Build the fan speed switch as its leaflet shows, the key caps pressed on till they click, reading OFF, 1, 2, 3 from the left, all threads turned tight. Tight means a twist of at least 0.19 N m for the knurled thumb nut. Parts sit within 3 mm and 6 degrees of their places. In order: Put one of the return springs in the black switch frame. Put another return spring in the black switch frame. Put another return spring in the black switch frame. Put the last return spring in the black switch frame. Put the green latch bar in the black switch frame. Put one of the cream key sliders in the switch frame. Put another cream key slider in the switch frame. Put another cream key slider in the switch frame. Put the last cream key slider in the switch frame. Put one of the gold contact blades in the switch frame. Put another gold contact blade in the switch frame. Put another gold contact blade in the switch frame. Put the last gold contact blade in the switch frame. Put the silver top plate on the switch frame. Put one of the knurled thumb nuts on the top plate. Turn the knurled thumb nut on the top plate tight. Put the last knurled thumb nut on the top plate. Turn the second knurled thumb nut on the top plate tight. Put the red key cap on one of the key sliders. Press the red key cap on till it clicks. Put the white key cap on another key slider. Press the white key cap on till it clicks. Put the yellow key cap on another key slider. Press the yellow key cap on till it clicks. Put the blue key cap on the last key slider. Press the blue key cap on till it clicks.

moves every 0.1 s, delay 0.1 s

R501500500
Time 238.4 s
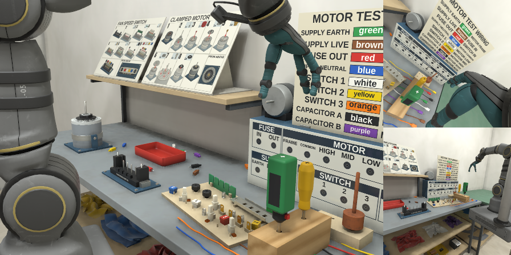C513 R541522404500600500589500545080t513490603i518589604m503590605e444490373

B500503501
B501512505
B502525511
B502537516
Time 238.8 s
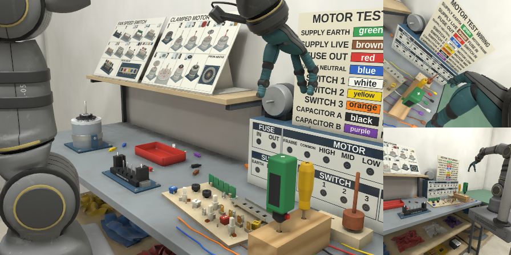C513 R540522408500600500589500546080t513490603i518589604m503590605e443490375

B502547520
B502554523
B503560526
B503564527
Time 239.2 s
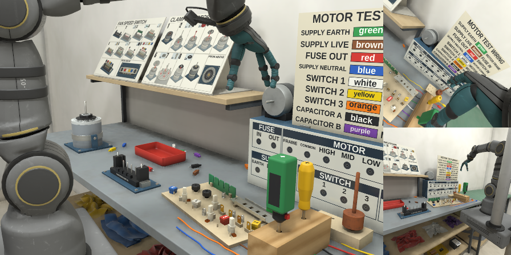C513 R528522434500600500586500552080t513490603i518589604m503590605e435490393

B503565528
B502562527
B502558525
B503551522
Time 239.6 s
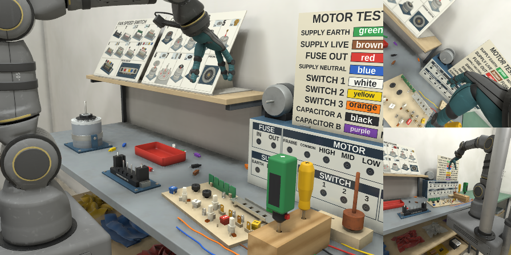C513 R510522467500600500581500559080t513490603i518589604m503590605e421490418

B503542518
B502531513
B501520508
hold
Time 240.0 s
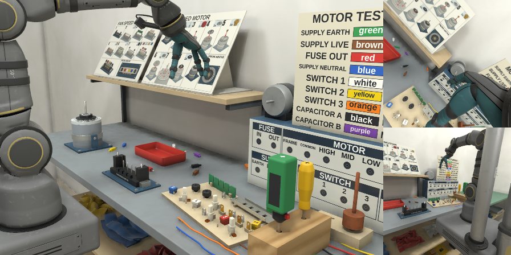C513 R499522486500600500578500562080t513490603i518589604m503590605e411490435

hold
hold
hold
R500500501
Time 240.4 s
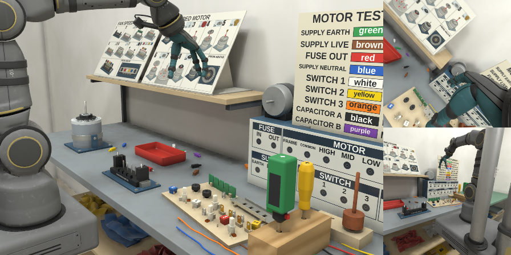C513 R498522486500600500578500563080t513490603i518589604m503590605e409490436

hold
Ri501500500
Rm501500500
Ri502500500m502500500
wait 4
R502500499i500499500
R504499497500499500500t500506501i500491501m500494500
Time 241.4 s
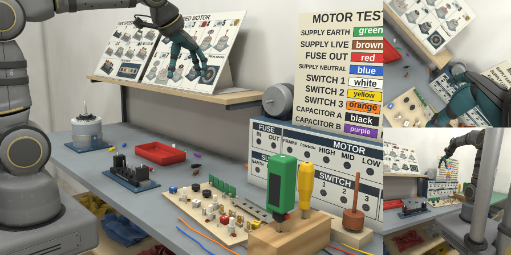C513 R498522486500600500578500563080t513490603i520589604m505590605e409490436

R509500493500497500500t500511501i500486501m500488500
R517506486500494500500t500512501i500487500m500488500
R525513480500490500500t500512500i500489500m500488500
R533521473500487500500t500511500i500488500m500488500
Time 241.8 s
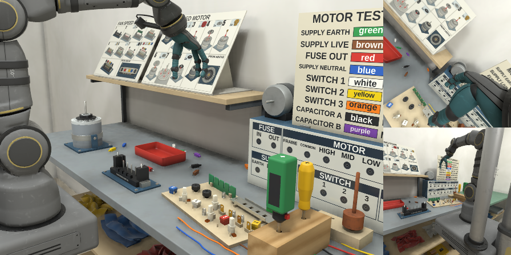C513 R500522484500600500576500565065t513500605i520575605m505579605e411490437

R538528469500485500500t500512500i500488500m500488500
R540532466500485500500t500512500i500488500m500488500
R541534465500484500500t500511500m500488500
R541535465500484499500t500510500i500495500m500495500
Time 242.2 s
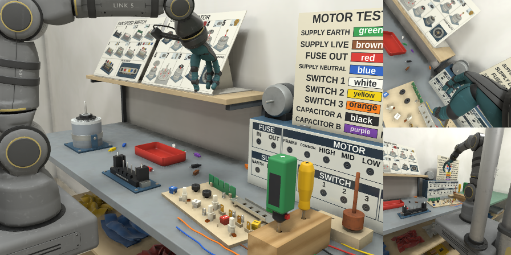C513 R511530475499600500566501576036t513513605i520561605m505564605e420490440

R541537465500484499500t500503500i500496500m500495500
R540538466500484499500t500504500m500496500
R539539467500485500500t500504499i500498499m500497499
R535538469500486500500t501512497i499494499m500494498
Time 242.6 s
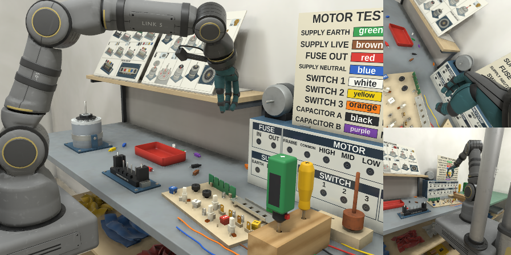C513 R524541464500600500551500586022t513521605i520555605m505556606e435494443

R531535473500488500500t500501500i500501500m500499500
R523529480500491499500i500502501m500501501
R515521487500494499500
R507513494
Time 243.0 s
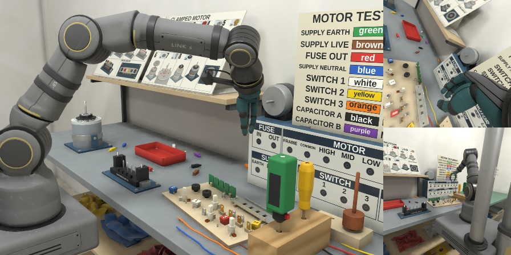C513 R534552456499600500539500592015t513526604i520554605m505554605e450502442

hold
hold
hold
hold
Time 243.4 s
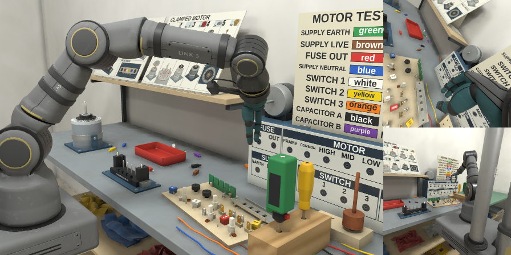C513 R536556454500600500536500593018t513524605i520555606m505555605e452504441

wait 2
R499500503500498500500
R498501508500494500500
R495508517500488500500
R493517526500482501500
R490526533500477501500
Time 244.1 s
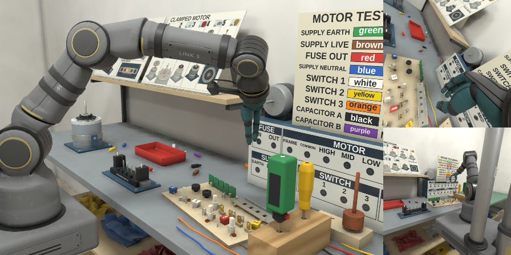C513 R535556456500600500531500595018t513524605i520555606m505555605e453504441

R488533538500474501500
R487537539500473500500
R487540540501472500500
R487541540501472500500
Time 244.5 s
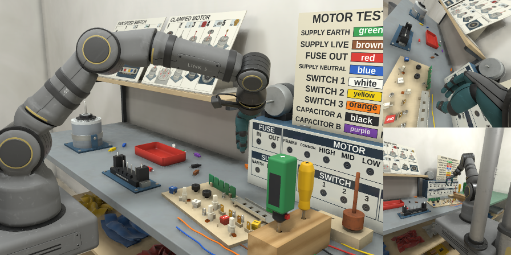C513 R532566467500600499505501600018t513524605i520555606m505555605e456507444

R487543540500473500500
R487544539500473500500
R487545538500474500500
R489545533500476501500
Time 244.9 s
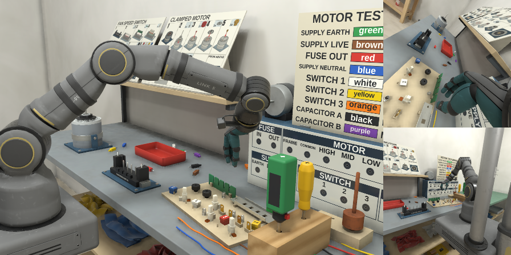C513 R528579480500600500475500597018t513524605i520555606m505555605e462514448

R490542529500480500500
R493535521500485500500
R495526513
R498516506501495500500
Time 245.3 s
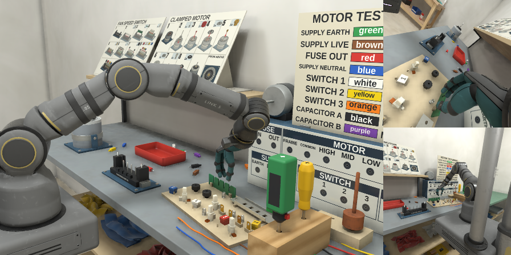C513 R524593489499600499453500588018t513524605i520555606m505555605e467522453

hold
R500502501
R500500500500500500500
hold
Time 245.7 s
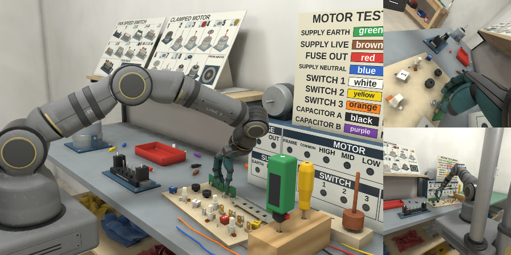C513 R524597491500600500449500586018t513524605i520555606m505555605e468525454

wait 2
R500503500
R500508500
R500516500
R500521500
R500520500
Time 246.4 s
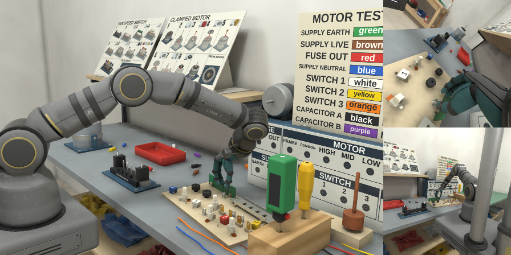C513 R524599491499600500449500586018t513524605i520555606m505555605e468526454

R500517500
hold
hold
hold
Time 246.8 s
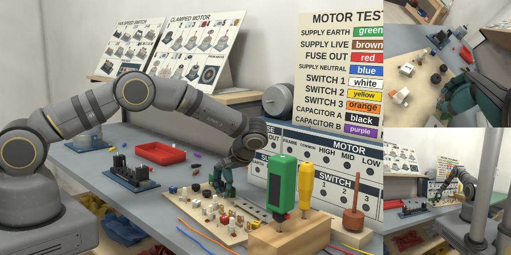C513 R524605491499600500449500586018t513524605i520555606m505555605e469528454

hold
hold
Rt500505500i500494500m500495500
hold
Rt500505500i500493500m500494500
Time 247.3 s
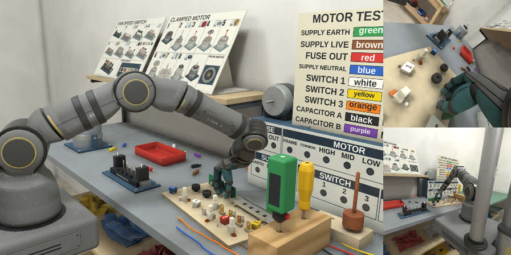C513 R524605491500600500449500586013t513526605i520552606m505552606e470528454

Rt500505500i500493500m500494500
Rt500505500i500493500m500494500
Rt500501499i500497499m500499499
Rt500504498i499498498m500499498
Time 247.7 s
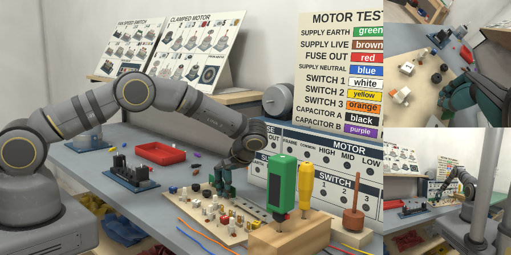C513 R524605491500600500449500586004t513530605i520546607m505547606e470528454

Ri500500499
R500497500t500507499i501500500m500495499
R500491500500501500500i501502500
R496480502500504500500
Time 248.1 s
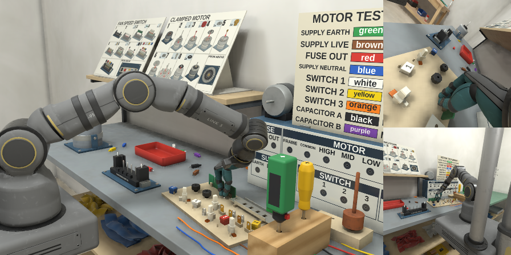C513 R524605491500600500449500586001t513531605i520541605m506548606e469528454

R489467506500509500500
R480459512500516499500e470454503
R471457517500522500500
R465460522500528500500
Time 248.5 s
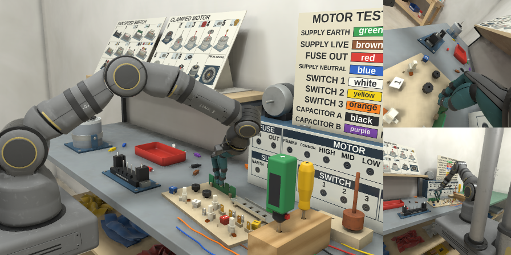C513 R520595493500600500459500591000t513531605i519540605m506548607e465520454

R461465524500531500500
R458470526500533500500
R456474526500534500500
R455477526500535500500
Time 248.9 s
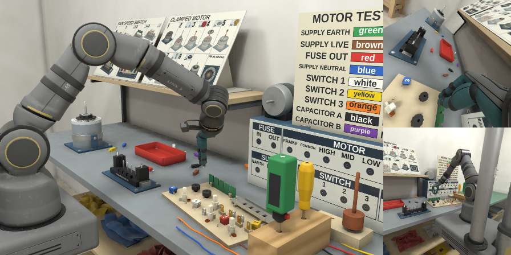C513 R508584501501600500492500600000t513531605i519540605m506548607e449503454

R455480526501536500500
R455483526500536500500
R455485527500536500500
R457487526500535499500
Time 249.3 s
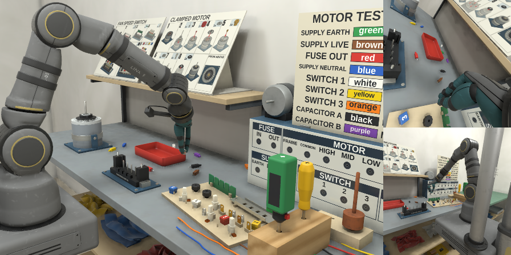C513 R494578510501600499531501595000t513531605i519540605m506548607e431494451

R462489524501531499500
R466490522502528499500
R468492521502526499500
R469494521502525499500
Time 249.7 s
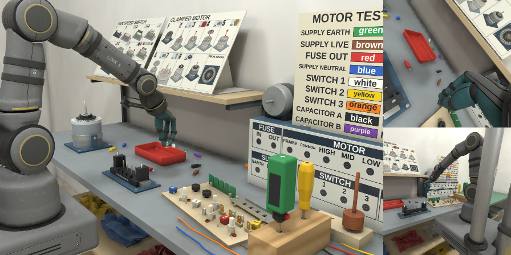C513 R481575517501600498561501579000t513531605i519540605m506548607e420491446

R469495521502526499500
R467496522502528499500
R464497525502532499500
R461499527502535498500
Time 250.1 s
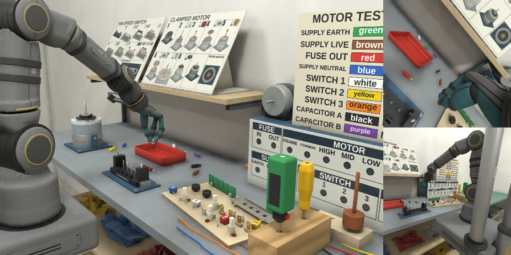C513 R470574523501600499581500559000t514531605i519540605m506548607e416490445

R458501529502537498500
R457506529502538498500
R456511528502537498500
R459519526501534498500
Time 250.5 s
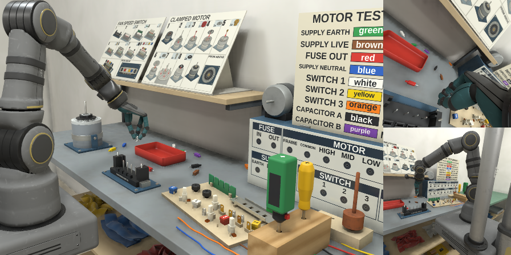C513 R457575533502600500597498524000t514531605i519540605m506548607e417492454

R463528522501530499500
R473531516501523499500
R483529510501514500500
R492520505501507500500t498505498
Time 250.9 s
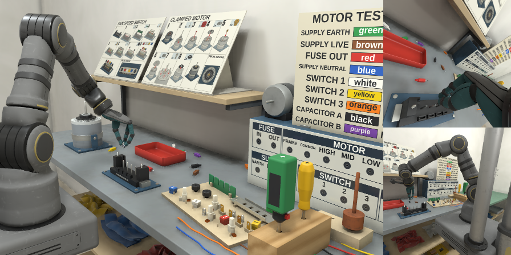C513 R446583540503600500600497492001t514531605i519541605m506548607e417497469

hold
R500505500t499504498i500501500
hold
hold
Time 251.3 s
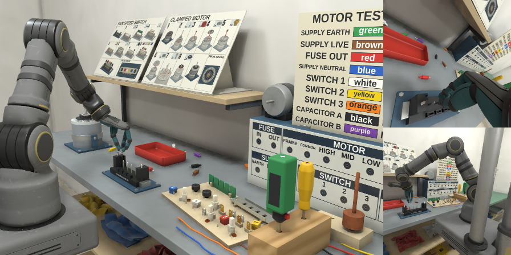C513 R444587540503600500599497488000t513531604i519540605m506547606e417500473

hold
hold
hold
hold
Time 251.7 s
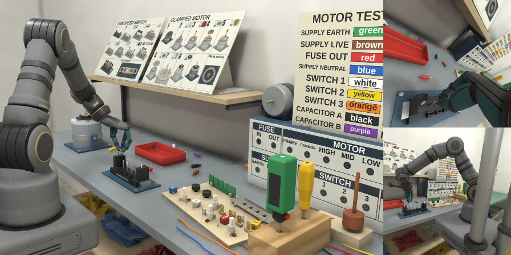C513 R444587540503600500599497488000t513531604i519538604m506548606e417500473

R501499499
R502499499
hold
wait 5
R501502500500496500500
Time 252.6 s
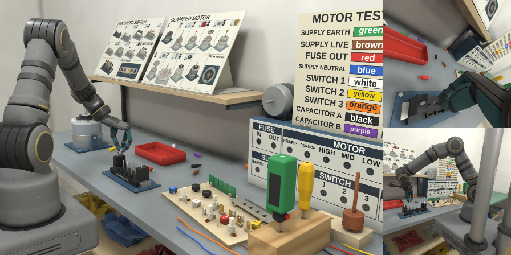C513 R445587540503600500599497488000t513530604i519539604m506548606e417500473

R501504500499491500500
R502508501499484500500
R503511501500479500500
R503513501500481500500
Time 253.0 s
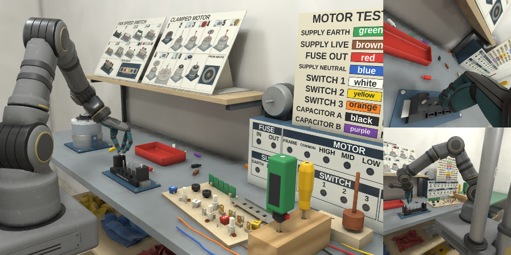C513 R445588541503600500600497499000t513530604i519539604m506548606e417500473

R502512500500487500500
R501508500500493500500
hold
hold
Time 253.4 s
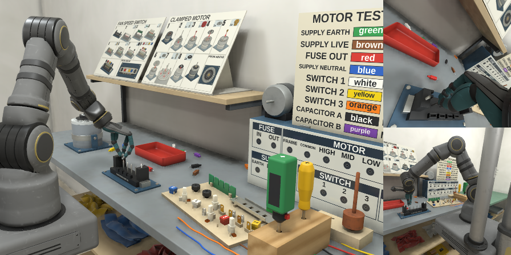C513 R445592541504600500599496514000t513530604i519539604m506548606e417499471

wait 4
R502500499
R502501499
R502505499
R502510499
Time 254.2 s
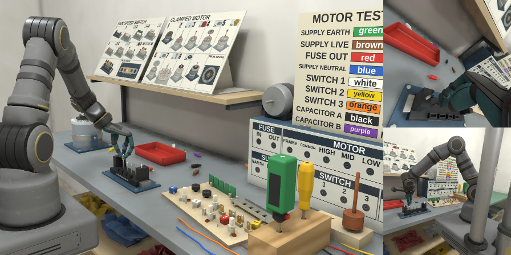C513 R445592541504600500599496514000t513530604i519539605m506548606e417499471

R501514500
R501517500
R501518500
R501516499
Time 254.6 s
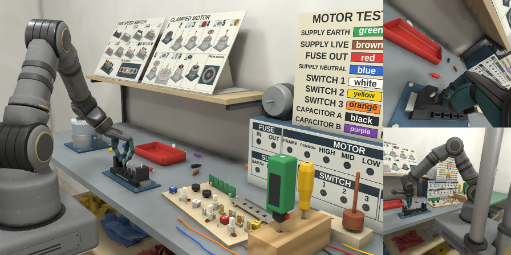C513 R446597541504600500599496514001t513530604i519540605m506548606e418500474

R501511499
hold
hold
Ri500501500
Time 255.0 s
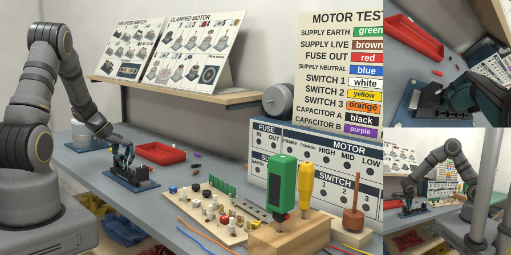C513 R446600541504600500599496514001t513530604i519540605m506548606e418502476

R500500500
hold
Rt500503499m500496498
Rt500501500i500501501m500499500
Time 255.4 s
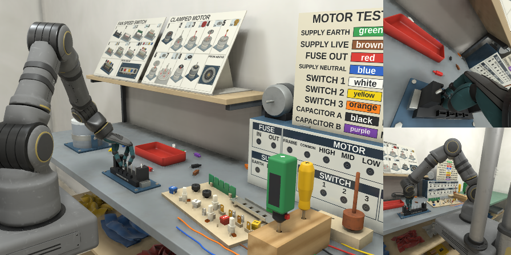C513 R446601541504600500599496514000t513530604i518538604m506547606e418502476

Rt500499500m500501500
Ri500502501m500502500
Rt500498500i500503501m500502500
Rt500498500i500503501m500502500
